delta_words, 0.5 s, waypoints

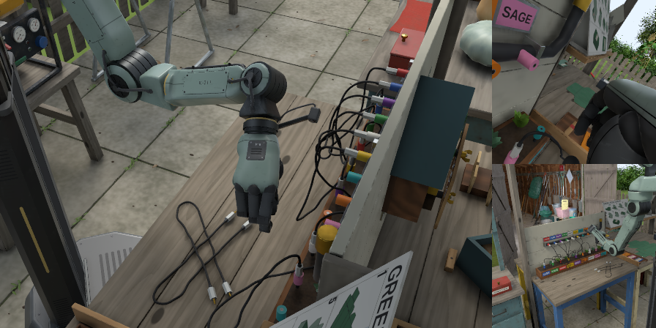R 43 750 656, 7 96 -28, -22 -26 -94, 17, tips 22 31 128, 24 82 131, 8 52 90, -14 49 79. Base. Camera 980, 0 68 74, 100 0 0

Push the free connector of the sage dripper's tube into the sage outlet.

R left 26 down 86 away 10 tipnear 13 ccw 16 tipleft 7 close 2t500502500i500499500m500500500r500500500 B500500500
